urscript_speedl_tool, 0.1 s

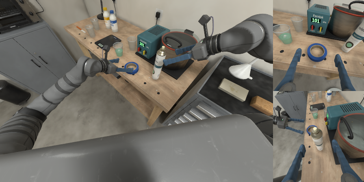R 188 314 401, -53 68 50, 68 0 73, 101. L -84 441 474, 57 54 62, 74 0 -68, 124. Camera 531, 0 85 52, 100 0 0

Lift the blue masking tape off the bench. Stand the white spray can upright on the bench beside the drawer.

speedl(in_tool([0.000, 0.000, 0.000, 0.00, 0.00, 0.00]), a=5) # right
rq_move(47) # right
speedl(in_tool([0.000, 0.000, 0.000, 0.00, 0.00, 0.00]), a=5) # left
rq_move(0) # left
